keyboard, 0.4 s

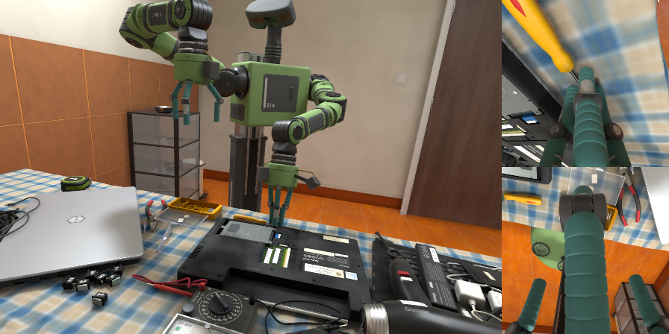R -130 84 660, 0 100 0, -89 0 -46, 102. L 83 325 656, -7 96 -27, 24 28 93, 14. Camera 340, 2 27 96, 100 -6 0

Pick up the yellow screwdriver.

L> x14
